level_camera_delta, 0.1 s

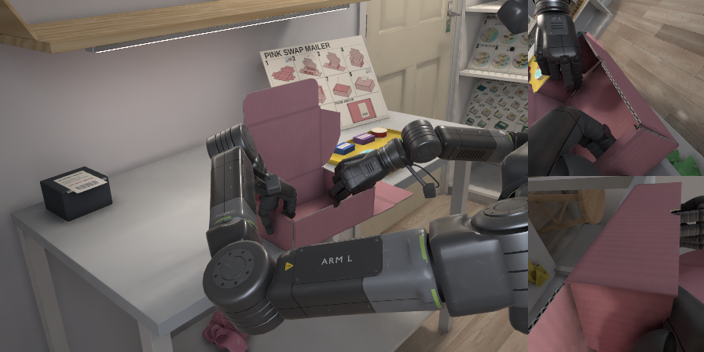R 150 525 1101, -43 66 62, -82 1 -57, 2, tips 15 36 124, 24 53 126, 7 54 125, -10 43 56, -22 42 51. L -5 512 930, -14 98 10, -81 -5 -59, 4, tips 16 -38 123, 22 -57 124, 6 -56 123, -10 -43 54, -22 -42 51. Base. Camera 549, -2 39 92, 100 5 0

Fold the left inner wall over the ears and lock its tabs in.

R502476496488509495506t500495500i500507500m500506500r500499502l500500501 L499513498498499498496t503470485i498512495m500511495r500500503l501500499 B500500500
